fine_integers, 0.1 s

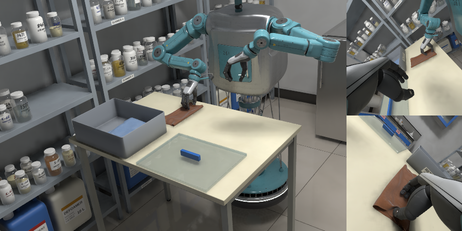R 326 -173 19, 8 0 -100, 100 -3 8, 39, tips 15 16 124, 21 69 126, 4 69 125. L 401 175 262, 3 -8 -100, -33 94 -9, 30, tips 15 -24 125, 21 -69 126, 4 -69 126. Base. Camera 1858 1116 953, -66 -61 -44, -63 76 -12
32607,-17258,1897,22106,21491,867,3858,1511,1580,12397,2127,6930,12557,409,6947,12548,40125,17477,26246,-5281,30794,-1353,3011,1538,-2421,12456,2084,-6940,12574,418,-6924,12557,0,0,0

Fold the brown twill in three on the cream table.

33118,-17099,2997,22740,20795,839,4147,1510,1480,12497,2128,7057,12550,409,7147,12548,40132,17478,26264,-5281,30792,-1354,3019,1469,-2505,12451,2081,-6947,12572,421,-6861,12551,18,0,0
